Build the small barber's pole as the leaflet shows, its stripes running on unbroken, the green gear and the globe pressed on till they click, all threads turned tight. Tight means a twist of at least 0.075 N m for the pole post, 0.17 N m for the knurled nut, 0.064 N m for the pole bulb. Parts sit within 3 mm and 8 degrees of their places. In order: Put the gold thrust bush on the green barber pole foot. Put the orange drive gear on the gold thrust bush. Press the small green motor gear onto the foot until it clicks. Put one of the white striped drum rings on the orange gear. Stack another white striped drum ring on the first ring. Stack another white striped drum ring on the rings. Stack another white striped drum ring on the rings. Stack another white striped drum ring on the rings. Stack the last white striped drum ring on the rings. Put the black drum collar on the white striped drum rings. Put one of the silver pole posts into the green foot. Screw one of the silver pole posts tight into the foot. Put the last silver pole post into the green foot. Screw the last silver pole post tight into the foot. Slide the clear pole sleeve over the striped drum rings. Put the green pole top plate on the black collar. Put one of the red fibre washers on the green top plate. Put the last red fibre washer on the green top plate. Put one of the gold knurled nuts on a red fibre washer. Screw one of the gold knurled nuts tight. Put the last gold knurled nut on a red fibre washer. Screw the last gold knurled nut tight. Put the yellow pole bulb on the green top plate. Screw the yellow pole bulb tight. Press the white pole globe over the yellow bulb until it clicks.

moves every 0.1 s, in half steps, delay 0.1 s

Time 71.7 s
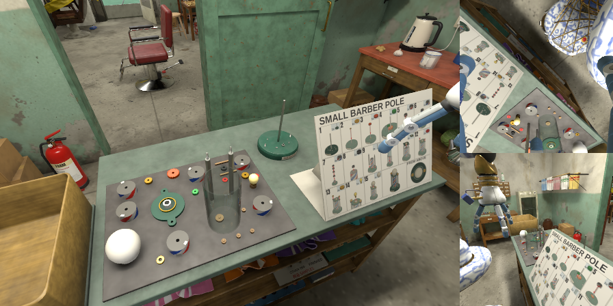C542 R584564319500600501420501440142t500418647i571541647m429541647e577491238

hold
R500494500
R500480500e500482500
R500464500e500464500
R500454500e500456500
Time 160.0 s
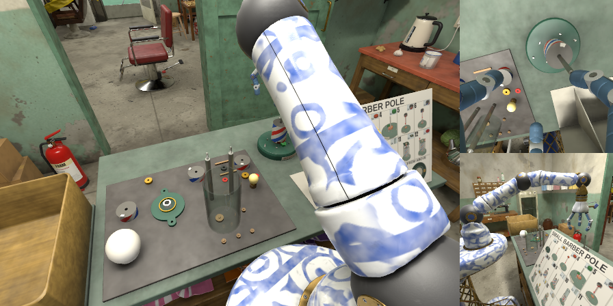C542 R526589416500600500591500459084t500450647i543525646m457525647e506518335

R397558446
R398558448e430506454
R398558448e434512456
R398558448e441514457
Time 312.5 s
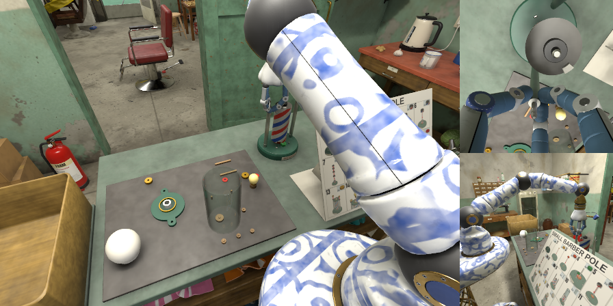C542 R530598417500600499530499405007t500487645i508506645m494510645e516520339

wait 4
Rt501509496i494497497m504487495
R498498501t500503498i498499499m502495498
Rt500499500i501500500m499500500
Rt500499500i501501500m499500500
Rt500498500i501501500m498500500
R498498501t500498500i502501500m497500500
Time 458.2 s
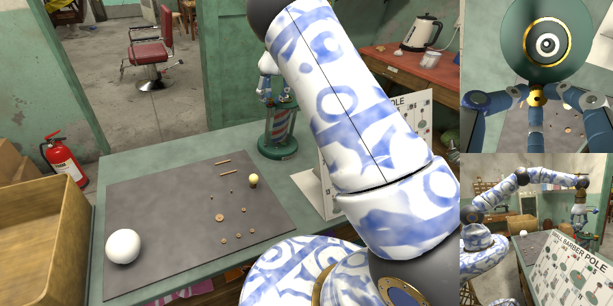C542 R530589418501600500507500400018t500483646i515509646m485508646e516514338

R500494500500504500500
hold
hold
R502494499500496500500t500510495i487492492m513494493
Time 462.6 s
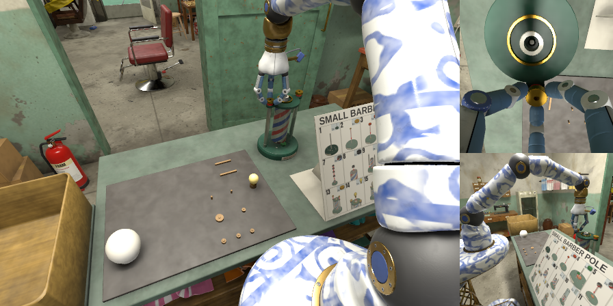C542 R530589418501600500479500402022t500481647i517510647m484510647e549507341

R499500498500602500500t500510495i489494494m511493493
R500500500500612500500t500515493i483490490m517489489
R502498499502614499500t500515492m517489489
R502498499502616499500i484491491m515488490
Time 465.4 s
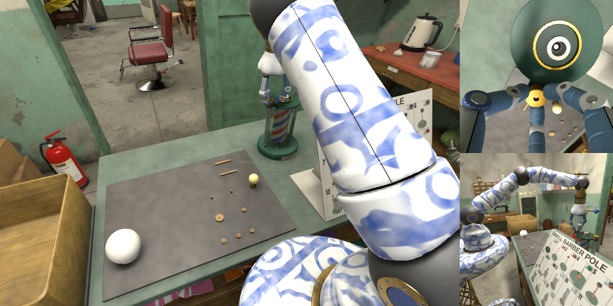C542 R529590417500600499516499401018t500483646i515509645m486509646e517514338

R501494502502524499500
hold
hold
R500500500500500500500
hold
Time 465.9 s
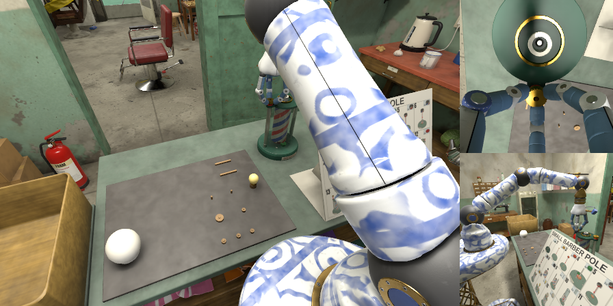C542 R529590417501600500504500400018t500483646i515509645m486509646e516514338

hold
hold
R500500500500500500500
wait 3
Ri487490492m514488491
R501496502500496500500t500507497i494495497m506493496
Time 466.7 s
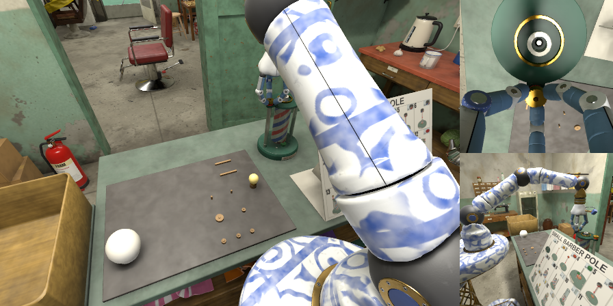C542 R529590417501600500504500400018t500483646i515509645m486509646e516514338

R501492502500492500500t500499500i500500501m500500501
R501494502500488500500i501500500m499500500
R500496500500480500500t500498500i501500500m499501500
R500498500500444500500t500498500i502500499m499501499
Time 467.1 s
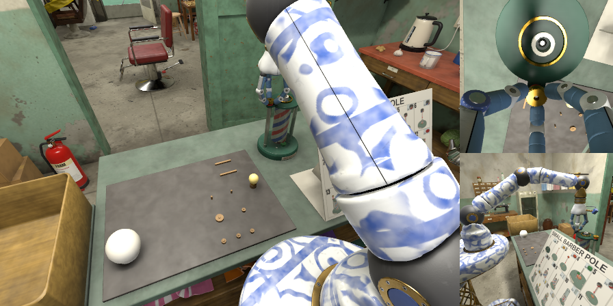C542 R529589417501600500514500401022t500481646i516510646m484510647e517514338

R500498500500404500500t500497500i502500499m498501499
R502500499500386500500i502500499
R502500499498382501500i501500500
R501500497498382501500
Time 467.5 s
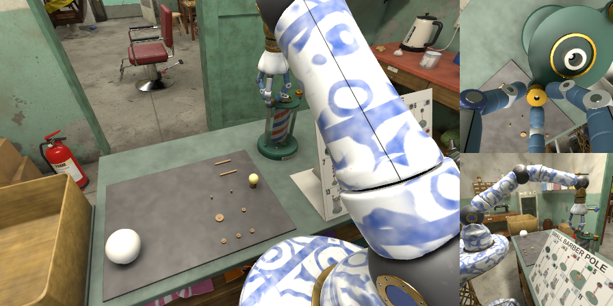C542 R530589417501600500580499440026t500478646i518511645m483511646e521511338

R499500498500382500500m498501500
R499500498500382500500t500499500i501501501m498501501
R500500500498382501500
R501500502498382501500m498500500
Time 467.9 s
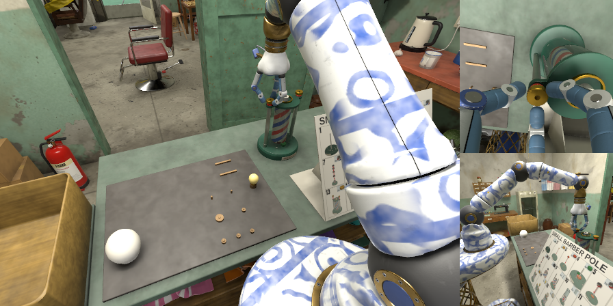C542 R529589417500600500597500524029t500477646i519511646m481512646e526508338

R500500500498382501500i501501500m499500500
R499500498498382501500
R502498499498382501500
R502500499498382501500
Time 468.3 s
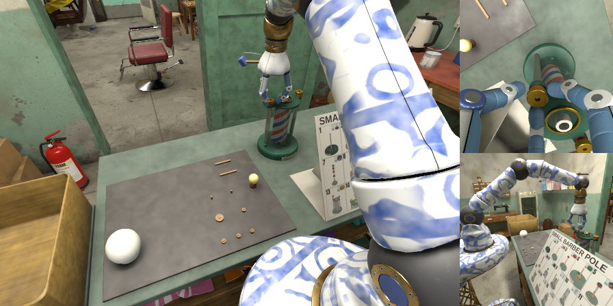C542 R530589417500600500543500590030t500477646i520512646m480512646e531507338

R500500500498382501500
R500500500500382500500
R500500500500384500500
R500500500498382501500
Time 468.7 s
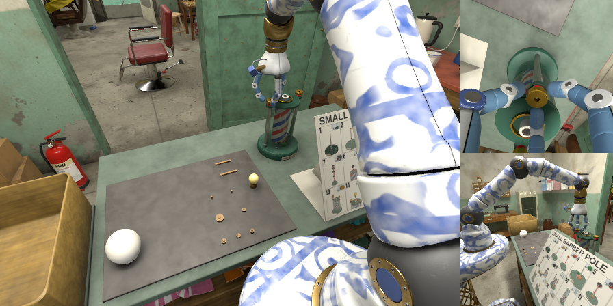C542 R530589417501600500458500591030t500477646i520512646m480512646e536506339

R500500500498382501500
R500500500498382501500
R500498500498382501500
R500500500498384501500e515502503
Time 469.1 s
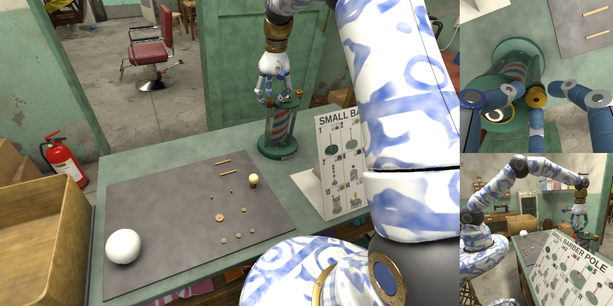C542 R530589417500600500403501525030t500477646i520512646m480512646e541506340

R500500500498382501500
R498500501500382500500
R501500502501384502500
R500500500499382503500
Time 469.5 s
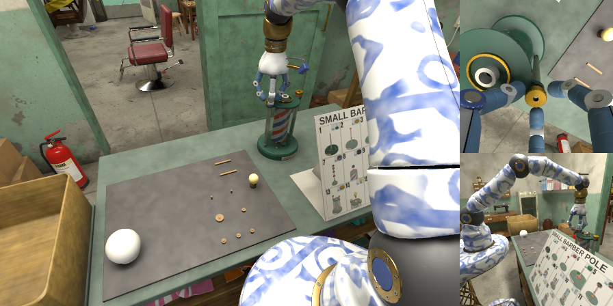C542 R530589418501600500419501442030t500477646i520512646m480512646e545507340

R500500500498382501500
R499500498500382500500
R499500498500390500500
R500500500500430500500
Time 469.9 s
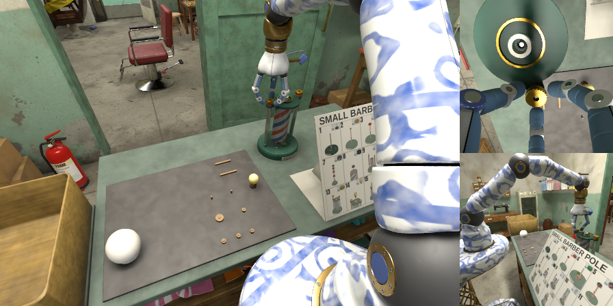C542 R530589418501600500482500402030t500477646i520512646m480512646e549507341

hold
hold
hold
R500498500500506500500t500502500i498499500m502499500
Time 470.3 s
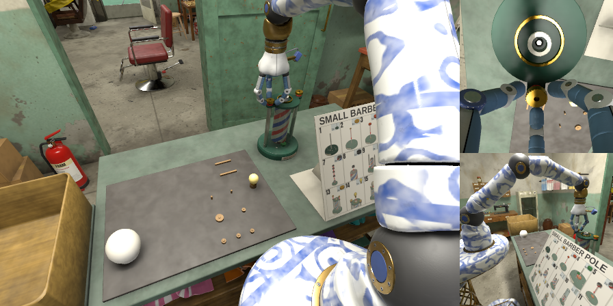C542 R530589418501600500502500400030t500477646i520512646m480512646e551508341

R500498500500514500500t500504500i496497500m503498500
R500500500500532500500t500504500m504498500
R500500500500552500500t500504500i496497500m504498500
R502498499500578500500t500501500i499499500m501499500
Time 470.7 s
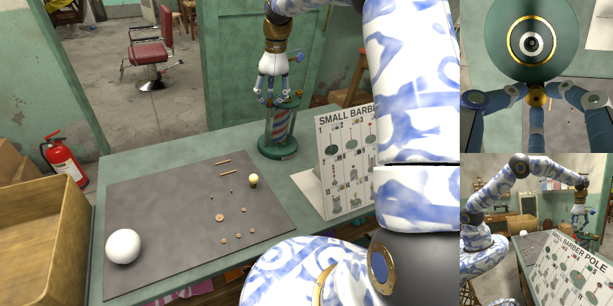C542 R530589418501600500479500402022t500481646i517509647m483510646e550508341

R502498499500602500500t500506497i492496496m507496496
R499500498502612499500t500512495i485492492m513492493
R499500498502614499500t500514493i482490489m517489489
R500498500500614500500i482492490m516489490
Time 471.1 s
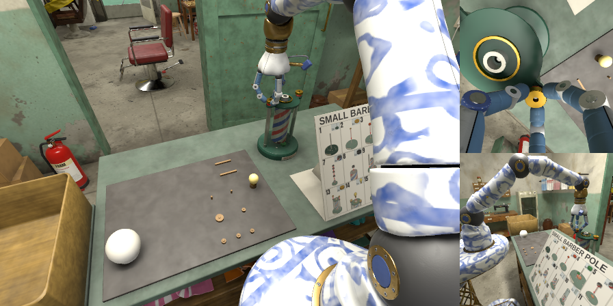C542 R530589417500600500415501447018t500483646i515507646m485510645e545506340

R500498500500614500500
R500498500500616500500i483493491
R500498500502616499500
R500498500501614497500m515488491
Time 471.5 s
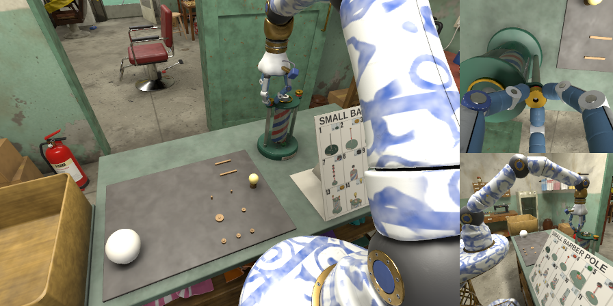C542 R530589417500600500404500529018t500483645i515507645m486510645e541506339

R502498499500614500500
R502498499500614500500
R502498499500616500500
R502498499502614499500
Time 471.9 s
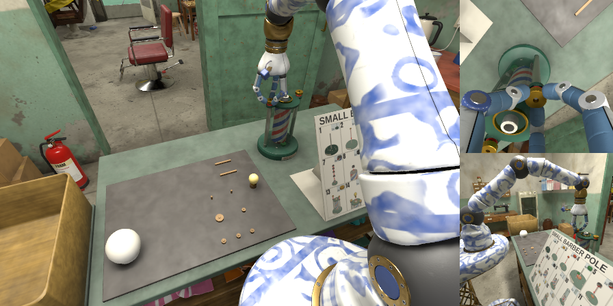C542 R529590417500600500459500591018t500483645i515508645m485510646e536506339

R502496499502614499500
R502496499500614500500
R501498497500614500500i482494490m515488490
R501498497500614500500
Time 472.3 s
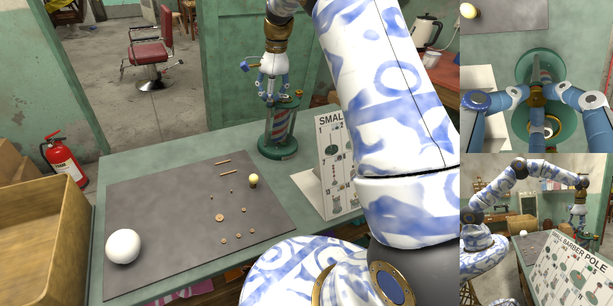C542 R529590418500600500542500591018t500483645i515508646m485510646e531507338

R501496497500614500500
R501496497499614498500
R501496497501616497500
R501496497502614499500
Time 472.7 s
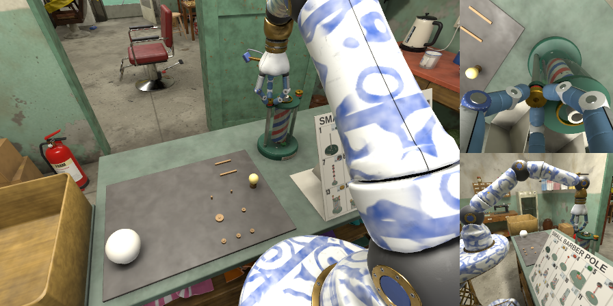C542 R530590418500600500596500527018t500483645i514509645m485509646e526509338

R501496497502614499500
R499496498500614500500
R498496496500614500500
R499496498502614499500
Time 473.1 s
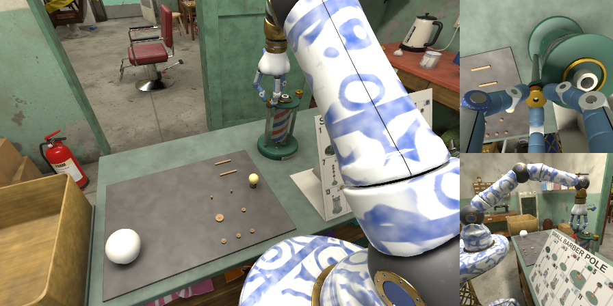C542 R530590418500600500584500445018t500483645i514509645m485509646e522511338

R499496498502614499500
R499496498500614500500e475516500
R499496498500606500500
R497494499502566499500
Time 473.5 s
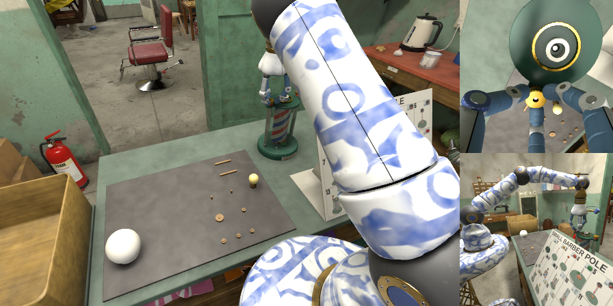C542 R530590417501600500516500401018t500483645i514509646m485509646e517514338

R497494499500524500500
R497496499500504500500
hold
hold
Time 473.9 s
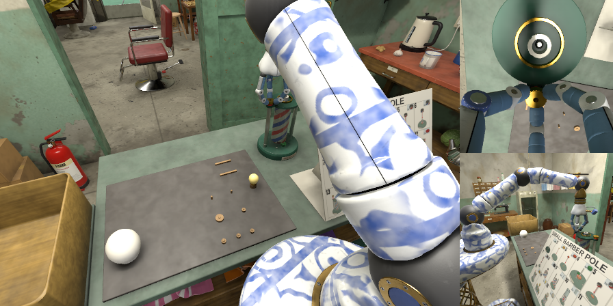C542 R530590417501600500504500400018t500483645i514509646m485509646e516514338

R497494499500496500500t500509496i487494494m512491493
R497494499500492500500t500503499i496498498m504497498
R499496498500488500500t500499500i501500500m499500500
R500496500500478500500t500499500i501501500m499501500
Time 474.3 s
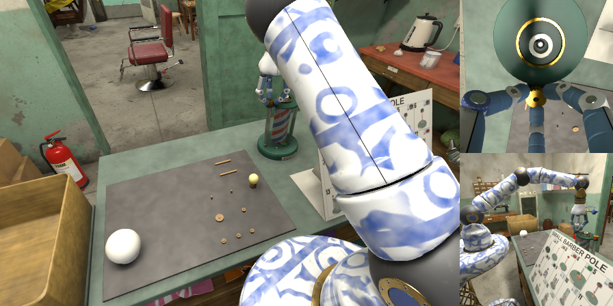C542 R530590417501600500509500400020t500482646i516509646m484510646e516514338

R500498500498442501500t500498500m499501500
R499500498498404501500t500498499i501501499m498501499
R499500498500384500500
R500500500500380500500m499501500
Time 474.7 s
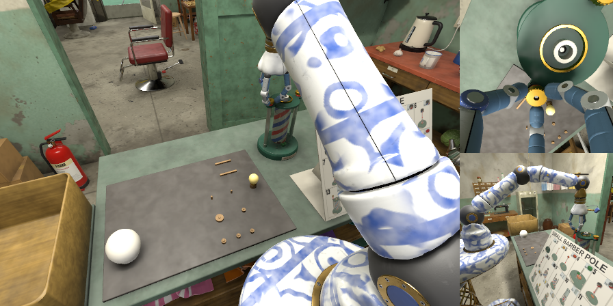C542 R529589417500600500565500424025t500480645i517511646m482511645e520511338

R502500499498382501500i501500500
R500500500498382501500
R499500498500382500500t500499500i501500500m499500500
R499500498500382500500t500498501i502501500m499500500
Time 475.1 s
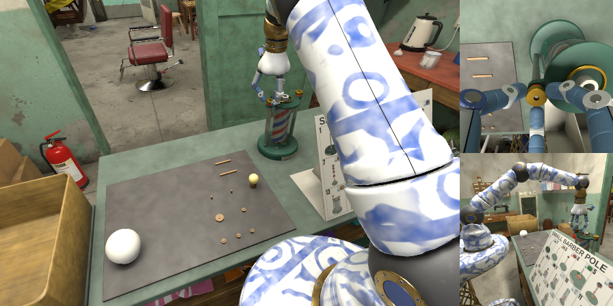C542 R529590417500600500600500501026t500479645i518511646m482511646e525509338

R502498499498380501500i502501501
R502500499498382501500m499500501
R500500500498382501500t500499501
R500500500498384501500
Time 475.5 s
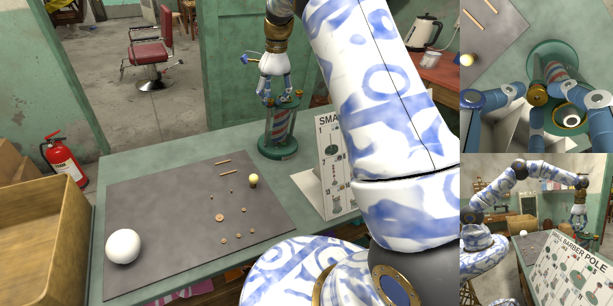C542 R530589417500600500562500578030t500477646i520512647m480512647e530507338

R500500500498382501500
R500500500500382500500
R500500500500382500500
R502500499498382501500e517500502
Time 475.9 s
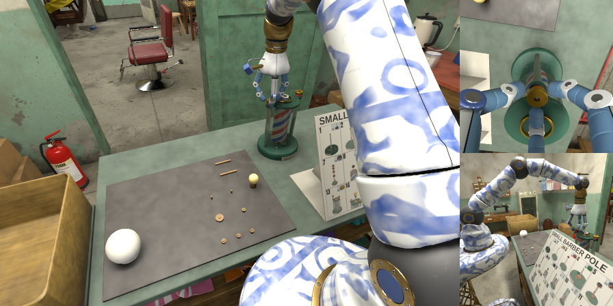C542 R530590417501600500478500598030t500477647i520512647m480512647e535506339

R502500499498384501500
R500500500498382501500
R500498500498382501500
R501500502498382501500
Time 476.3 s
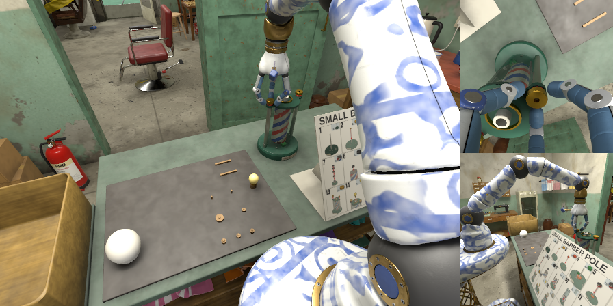C542 R530589417500600500411500546030t500477647i520512647m480511647e539506339

R500500500500382500500
R500500500500382500500
R498498501498380501500
R498500501498380501500
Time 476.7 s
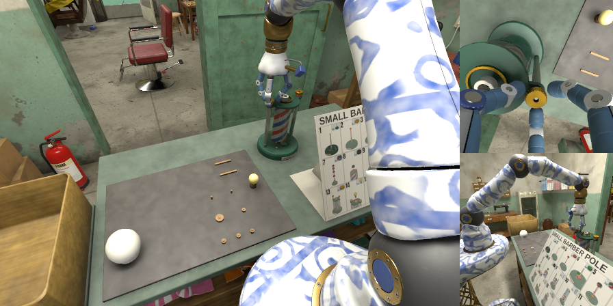C542 R530589417501600500408501460030t500477647i520512647m480511647e544507340

R500500500499382503500
R499500498499384503500
R500500500500382500500
R500500500500390500500
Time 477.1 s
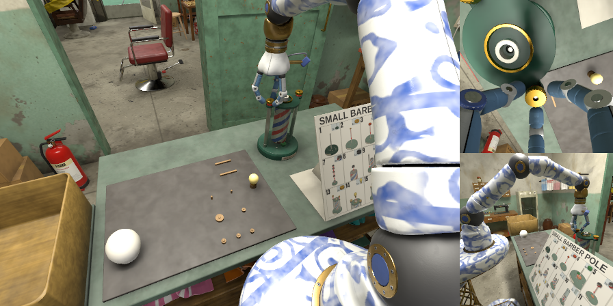C542 R530589418500600500472500404030t500477647i520512647m480511647e549507341

R500500500500430500500
R500500500500476500500
R500500500500496500500
hold
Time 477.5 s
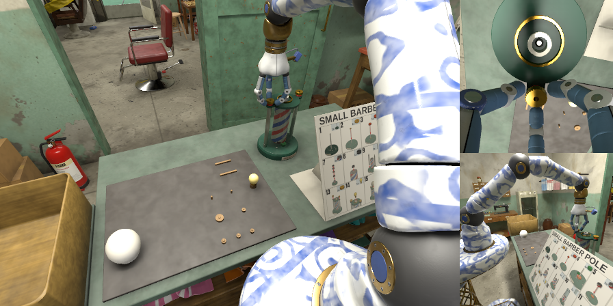C542 R530589418501600500504500400030t500477647i520512647m480511647e551508341

hold
R500500500500506500500t500503500i498498500m503498500
R499498498500516500500t500505500i496497500m505497500
R500498500500532500500t500505500
R500500500500550500500t500502500i498499500m502499500
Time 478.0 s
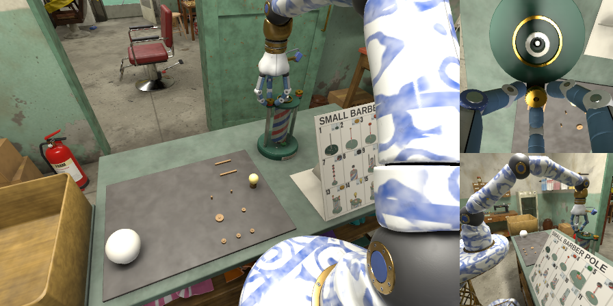C542 R530589417501600500495500400024t500480647i518510647m483510647e550508341

R500500500500578500500t500505498i494497497m506497497
R500500500502602499500t500510495i487493493m513492493
R502500499502614499500t500515492i481490489m519488488
R501498497500616500500i482490490
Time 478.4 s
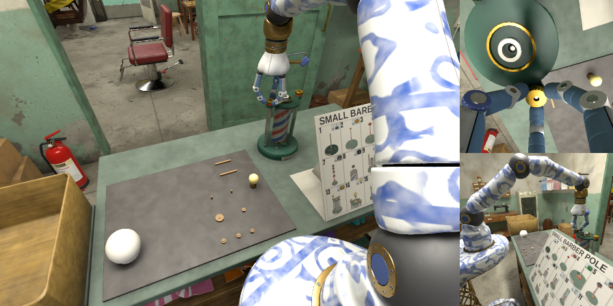C542 R530590418500600500437501422019t500482646i516509646m486509646e546507340

R502498499500614500500m517490490
R502498499500612500500i484490491m517491490
R501496497499594498500
R501496497499574498500
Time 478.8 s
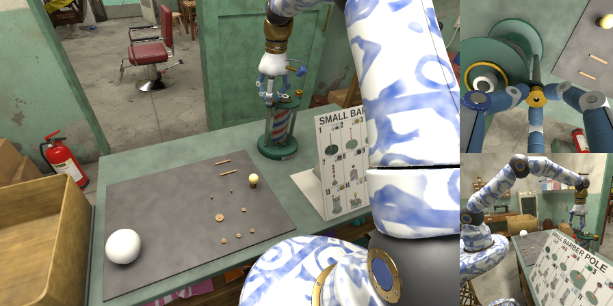C542 R530590418500600500400500494018t500483646i515509646m485508646e542507340

R501498497502566499500
R501496497502562499500
R501496497500562500500
R501498497500562500500
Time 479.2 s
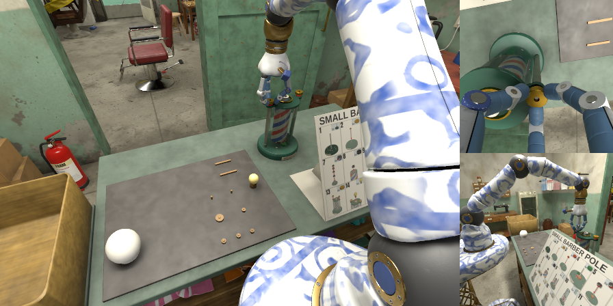C542 R530590418500600500409500542018t500483646i515509646m486508646e540506339

R501496497500562500500
R501496497500562500500
R499496498500562500500
R499496498500562500500
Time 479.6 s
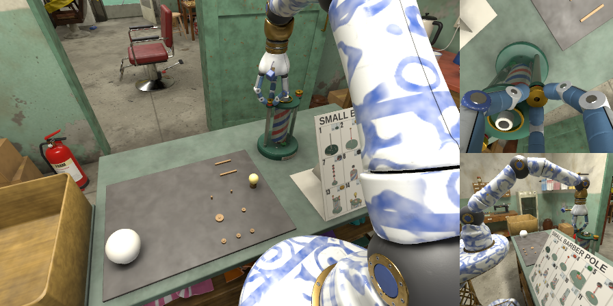C542 R530590418500600500438500579018t500483646i515509646m486508646e537506339

R499496498499562498500
R499496498499564498500
R499496498502562499500
R499496498502562499500t500509496i488494493m511493494
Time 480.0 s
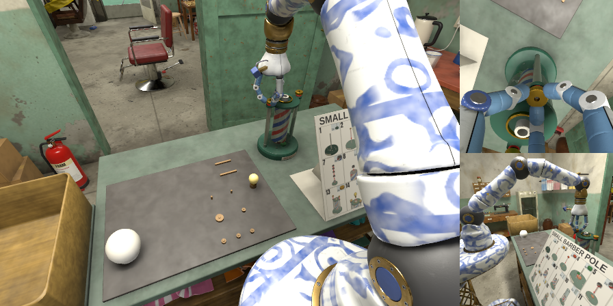C542 R530590418500600500481500598018t500483646i516508646m486509646e534507339

R499496498500562500500
R499496498500562500500m510492494
R499496498502564499500t500509496i487495494m510490494
R499498498502564499500i487497494m509488493
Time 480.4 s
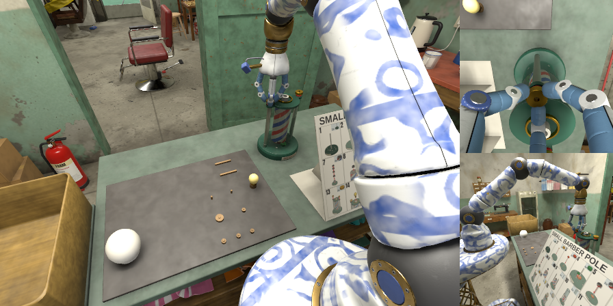C542 R530590417500600500527500596018t500483646i517506645m487512646e532507338

R502496499500564500500i486499494
R502496499500562500500t500509496i484499494m510485492
R502496499500562500500t500511495i482498492m512483490
R501496497502564499500t500512494i480498491m513482489
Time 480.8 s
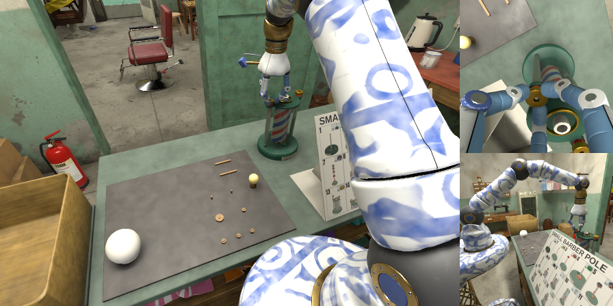C542 R530590417500600500568500574018t500483646i516505645m487512646e529508338

R499496498502564499500i479499490
R502496499500560500500m513481489
R502496499500546500500i478500490m512480489
R502496499500532500500
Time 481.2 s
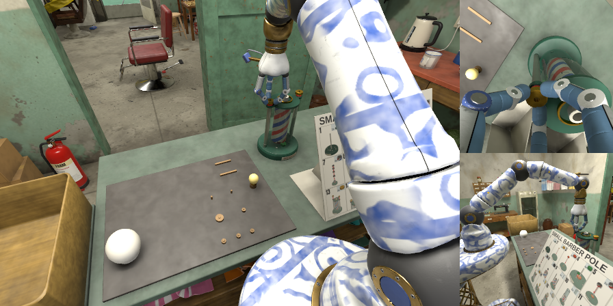C542 R530590417500600500593500537018t500484645i517504645m487512646e527509338

R502498499500492500500i477502490m511479489
hold
R501498497500492500500i477503490m511479489
hold
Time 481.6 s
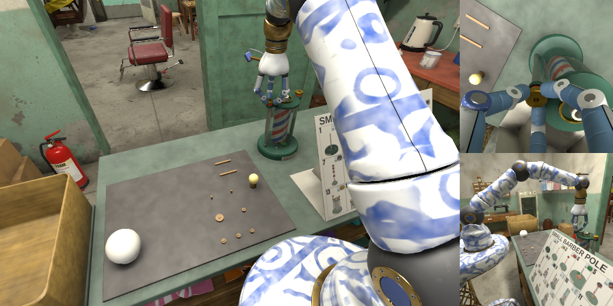C542 R530590418500600500592500538017t500483645i516505645m486511646e527509338

Rt501512494i477504490
Rt500508496i485500494m510488493
Rt500502499i496500499m502497499
R501496497t500499500i501500500m499500500
Rt500498500i501501500m499500500
Rt500498500i501502500m498500500
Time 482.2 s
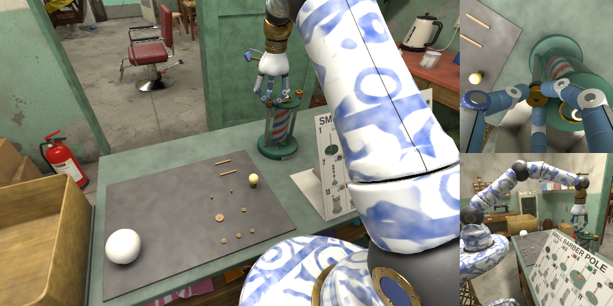C542 R529590417500600500592500538021t500482646i518505646m485512646e527508338

Rt500498500m498501500
R500496500t500493501i505506500m493503500
R500482500t500487501i511511500m488505500
R500460500500490500500t500483501i515513500m485506500
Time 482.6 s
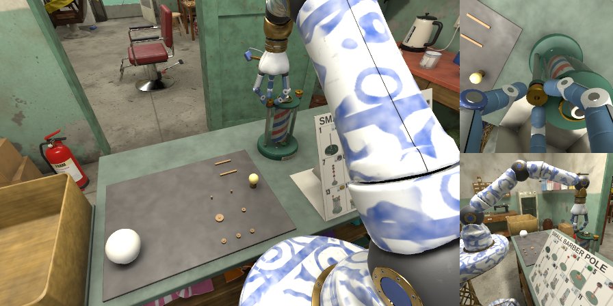C542 R530588417500600500592500538034t500475646i523510646m479514646e527508338

R500422500500462500500i511509500
R498404492500434500500i505504500m493503500
R492426472498420501500
R484464452498414501500
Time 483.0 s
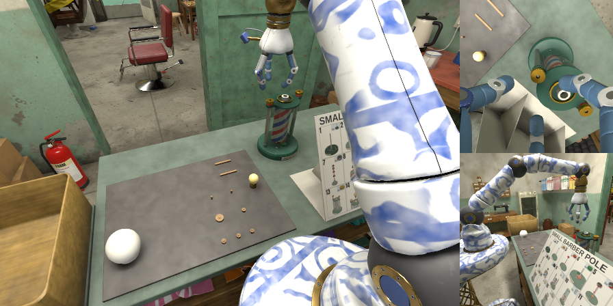C542 R529571415500600500568500573059t500462647i533519646m468519647e530502334

R476504434498412501500m499500500
R472532418498412501500
R469552408498412501500
R466562407500412500500
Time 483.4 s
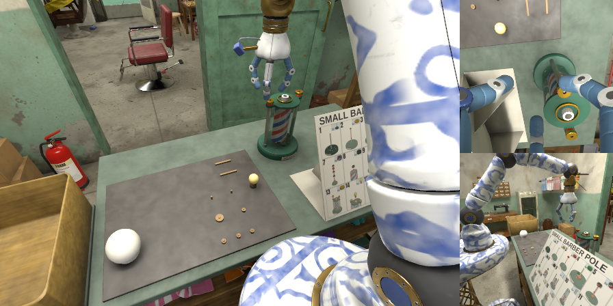C542 R523577398500600500509500600059t500462647i533518646m468519647e532491321

R468572410500412500500
R474578421497414499500
R479588434497412499500
R482594446498412501500
